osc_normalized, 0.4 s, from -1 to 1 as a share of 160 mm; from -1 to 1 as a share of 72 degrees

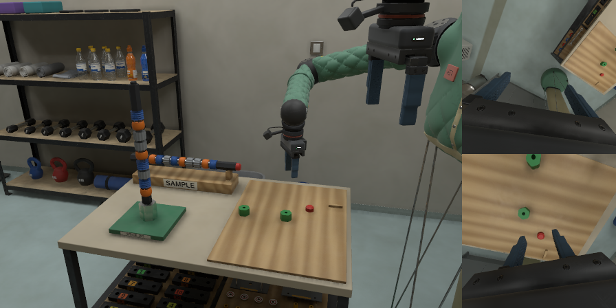R 576 -183 951, 0 0 -100, 13 -99 0, 52. L 573 444 1344, 0 0 -100, 0 -100 0, 110. Base. Camera 861 1014 1503, -6 -93 -37, -100 7 -2

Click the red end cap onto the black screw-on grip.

[-0.320, 0.000, -0.441, -0.002, 0.000, 0.071, 0.05, 0.000, 0.000, 0.000, 0.000, 0.000, 0.000, -1.00, 0.000, 0.000, 0.000]
